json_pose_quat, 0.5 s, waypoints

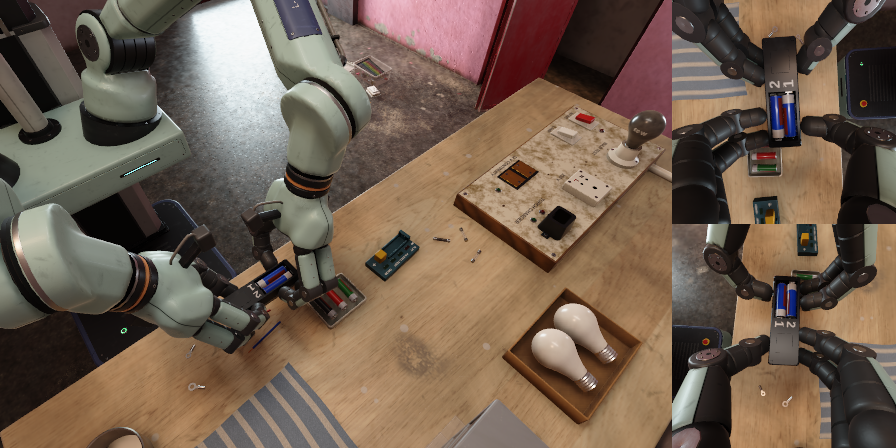R 692 104 110, 0 49 -87, 100 0 0, 30, tips 0 -27 176, 15 26 177, -15 25 177. L 692 178 93, 1 -36 -93, -100 -1 -1, 38, tips 0 31 158, 15 -29 160, -15 -29 160. Camera 984 43 625, -47 40 -78, 65 76 0
{"right": {"position": [0.692, 0.104, 0.110], "rotation": [0.177, -0.684, -0.685, -0.178], "gripper": 0.030, "thumb": [0.000, -0.027, 0.176], "index": [0.015, 0.026, 0.177], "middle": [-0.015, 0.025, 0.177]}, "left": {"position": [0.692, 0.178, 0.093], "rotation": [0.127, 0.697, -0.692, 0.134], "gripper": 0.038, "thumb": [0.000, 0.031, 0.158], "index": [0.015, -0.029, 0.160], "middle": [-0.015, -0.029, 0.160]}}

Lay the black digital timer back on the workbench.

{"right": {"rotation": [0.177, -0.684, -0.685, -0.179], "gripper": 0.016, "thumb": [0.000, 0.004, 0.163], "index": [0.015, -0.001, 0.166], "middle": [-0.015, 0.002, 0.169]}, "left": {"gripper": 0.017, "thumb": [0.000, 0.012, 0.149], "index": [0.015, -0.012, 0.153], "middle": [-0.015, -0.012, 0.153]}}
